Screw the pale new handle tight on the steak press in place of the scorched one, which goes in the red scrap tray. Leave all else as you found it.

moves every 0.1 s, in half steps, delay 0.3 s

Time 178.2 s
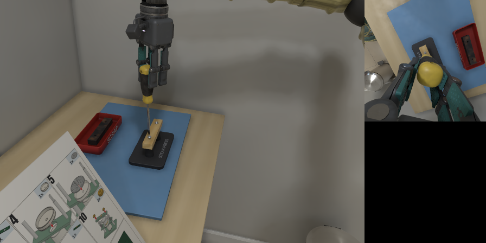C532 R485572421500600500428500569031e606518422

R492500497501394502500
R495498497501408502500e492522512
R497498497501448502500
R499500498500484500500
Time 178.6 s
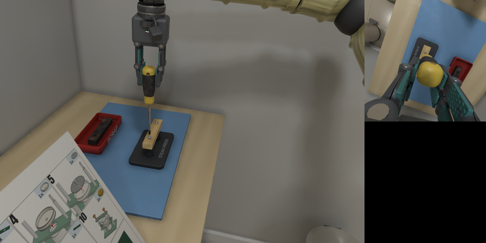C532 R483572421500600500400500497031e604525426

hold
hold
R500508500500500500500
R500516500
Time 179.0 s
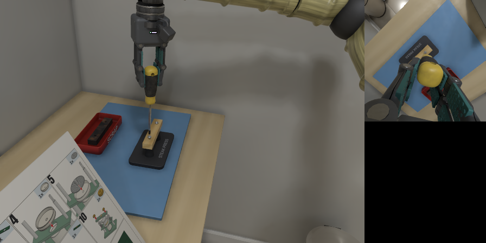C532 R483572421500600500407500464031e603528428

R500516500
R500512497500506500500
R503508497500544500500
R504510499499584498500e506486492
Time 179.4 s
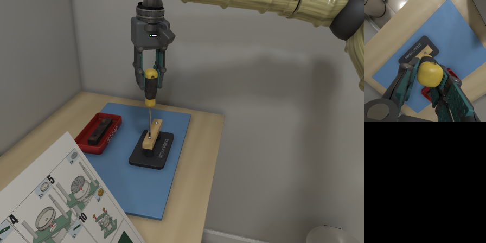C532 R483575421500600500407500464031e603528428

R504510499497602500500e506484492
R503510497497606500500e506480489
R502510496497608500500e505478488
R502510496497608500500e504476486
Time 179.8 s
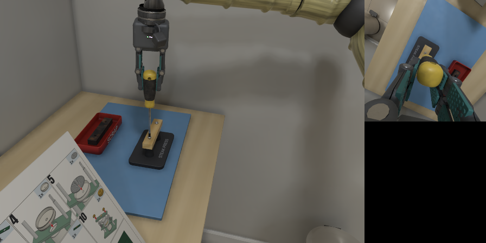C532 R483575421500600501400500505031e604526427

R500510497498608501500e505474485
R503510497500608500500e507474483
R503510497500606500500e507472481
R505510496500606500500e504468478
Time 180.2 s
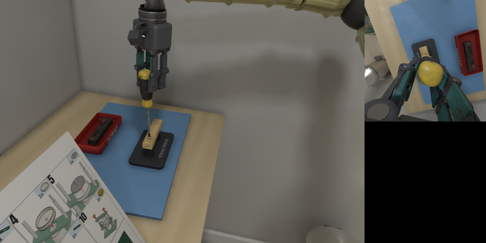C532 R484575420500600500427500568031e605521424

R503510495499608498500e500464476
R503510495499608498500e498462473
R500510494497608497500e495460470
R499510493497610497500e489458467
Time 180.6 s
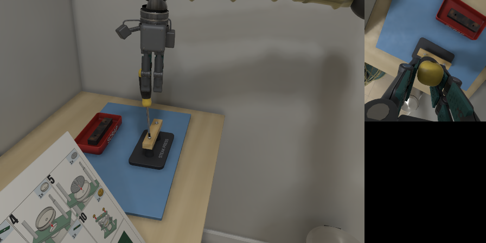C532 R485575419499600500507500600031e606514419

R499510493497610497500e487454461
R499510493497612497500e484454458
R499510493496612498500e482452455
R496510493496614498500e477450449
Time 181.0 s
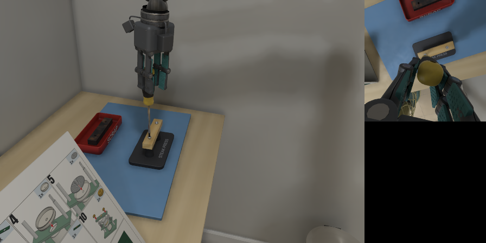C532 R485575418499600501577500563031e606505413

R495510494497616497500e470450444
R493510495496618495500e465450438
R493512498496618495500e461450434
R494510500497618497500e458452431
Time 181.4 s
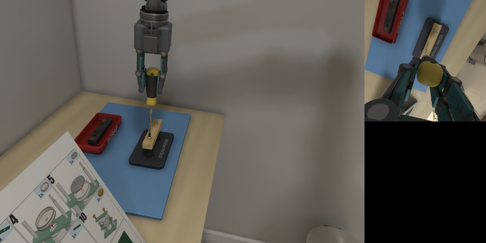C532 R485575417499600501599502484031e603495403

R496510501497618497500e454454426
R498500501497588497500e463466442
R500486500497542497500
R503480497497480497500
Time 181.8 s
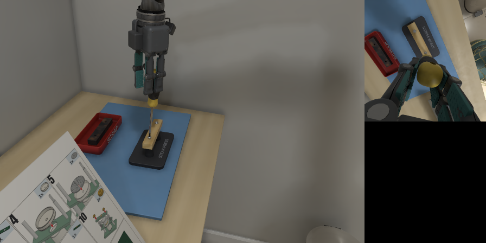C532 R483575417498600501551502414031e596484388

R505486496499424498500e528528550
R506498498500394500500e539544572
R506502500500386500500e539552575
R506498500500384500500
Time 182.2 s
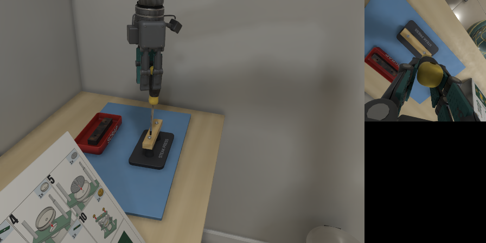C532 R483572417500600500541500409031e593479382

R504498499501384502500e528552566
R506498500501384502500
R505500503500388500500e520554557
R504500502500390500500
